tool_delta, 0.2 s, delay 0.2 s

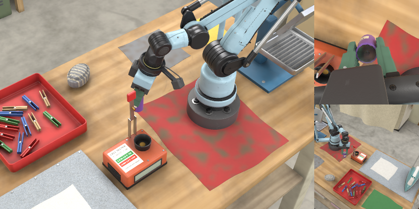R -16 1042 1034, -25 96 8, 32 0 95, 32. Camera 1156, 3 72 69, 100 -4 0

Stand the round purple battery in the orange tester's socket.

R446446442491499534492
